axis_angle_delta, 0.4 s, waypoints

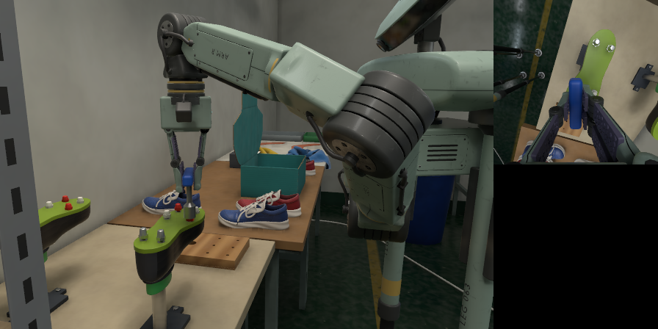R 590 8 252, 0 0 -100, 100 -3 0, 16. Camera 568 680 420, -12 -97 -21, -99 12 0

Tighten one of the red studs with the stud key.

position: 0.0 0.0 -0.6; rotation: 0.00 0.00 1.00 16.9; gripper: 0.0
